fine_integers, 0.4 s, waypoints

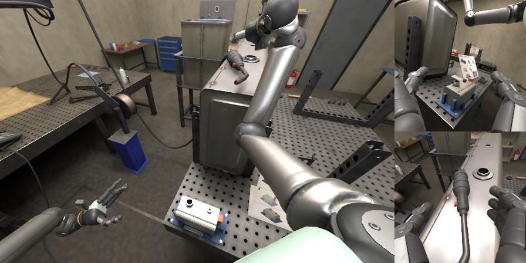R 701 -458 765, 86 -32 -41, -35 -94 0, 98, tips 0 -58 145, 23 57 147, 0 57 147, -23 57 146. L 476 181 262, -5 -96 27, -99 10 14, 110, tips 0 64 145, 23 -102 129, 0 -63 147, -23 -102 129. Base. Head -20 41. Camera 135 -29 870, 70 -26 -66, -34 -94 0
70146,-45800,76481,24444,-4375,15903,9784,0,-5839,14472,2303,5698,14683,0,5714,14650,-2303,5701,14633,47555,18083,26183,10244,-9337,11594,10979,0,6435,14471,2303,-10241,12929,0,-6314,14658,-2303,-10241,12929,0,0,0,-3512,7193

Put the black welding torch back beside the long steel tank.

done
